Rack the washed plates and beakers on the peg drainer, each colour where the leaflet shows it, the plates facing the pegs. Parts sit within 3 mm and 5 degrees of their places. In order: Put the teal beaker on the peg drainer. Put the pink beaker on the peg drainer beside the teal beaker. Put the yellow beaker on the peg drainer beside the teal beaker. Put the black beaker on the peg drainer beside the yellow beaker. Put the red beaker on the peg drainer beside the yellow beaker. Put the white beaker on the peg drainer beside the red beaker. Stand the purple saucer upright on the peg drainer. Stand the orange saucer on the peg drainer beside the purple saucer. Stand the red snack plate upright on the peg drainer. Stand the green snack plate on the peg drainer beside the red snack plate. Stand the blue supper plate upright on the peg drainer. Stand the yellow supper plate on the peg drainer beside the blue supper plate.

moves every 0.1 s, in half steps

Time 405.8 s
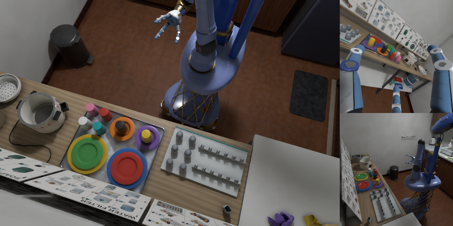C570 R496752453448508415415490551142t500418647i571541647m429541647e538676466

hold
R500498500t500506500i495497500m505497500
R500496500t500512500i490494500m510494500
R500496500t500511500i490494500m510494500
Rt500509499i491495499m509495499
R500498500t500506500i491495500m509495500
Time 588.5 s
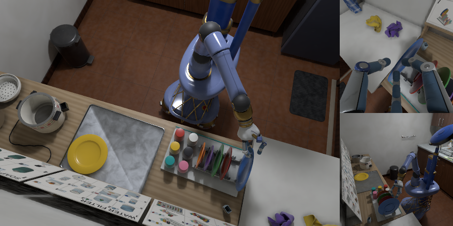C570 R597759297534564431411545498029t500477646i519511646m481511646e548704416

R500488502
hold
hold
hold
hold
R484502502500498504500
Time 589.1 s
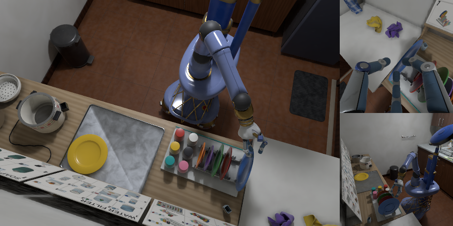C570 R597756298534564431411545498031t500476647i520512646m480512646e548704417

R463504507501496508500
R435510514500492514500
R416514521500490520500e477494525
R400516523501490522500
R394520523501488524500
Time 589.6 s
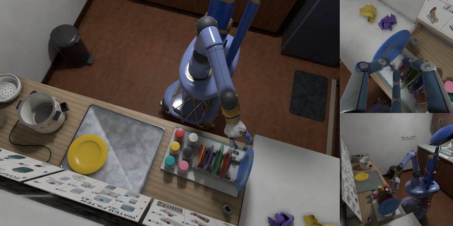C570 R579759302529568433406532492031t500476647i520512646m480512646e543703422

R392522524503488526500
R392522524503488526500
R394522523501488526500
R394522523501488526500
R392522524501488526500
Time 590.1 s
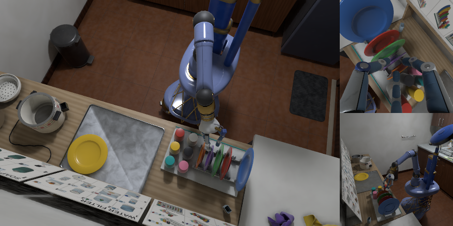C570 R550766308519575436402509481031t500476647i520512646m480512646e541702428

R392524524501488526500
R392522525501488524500e475502509
R394522525501488526500e471504508
R392524524501490526500
R394524523501490526500
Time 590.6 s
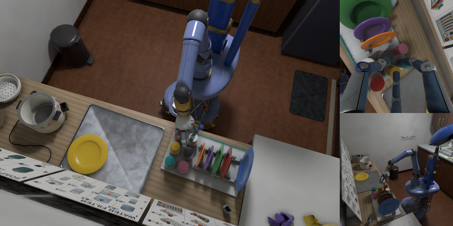C570 R520772314508578438405486470031t500476647i520512646m480512646e534703430

R392524524501488526500
R394524523501488526500
R394524523501490526500
R394522523501490526500
R392524524501488524500
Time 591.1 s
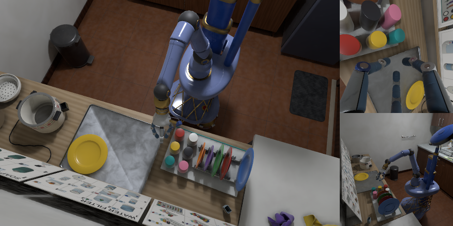C570 R491779321496579439415465460031t500476647i520512646m480512646e524706431

R392524524501488524500
R394524523501490526500e449522508
R394524523501490526500e449524510
R392524524499488526500
R394526525499488526500
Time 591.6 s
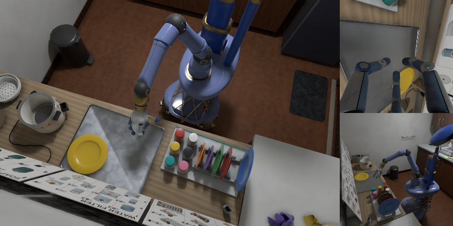C570 R465785326486578439429449452031t500476647i520512646m480512646e510712433

R394526525499490526500
R394524523501490526500
R394524521501488526500
R394526523499488526500
R394528523499490526500
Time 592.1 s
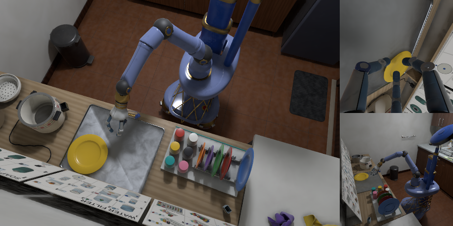C570 R433792333474573436451434444031t500476647i520512646m480512646e495722435

R396526523499490526500
R406524520499490522500
R422520518498492518500
R449514510500496514500
R474506505501498508500
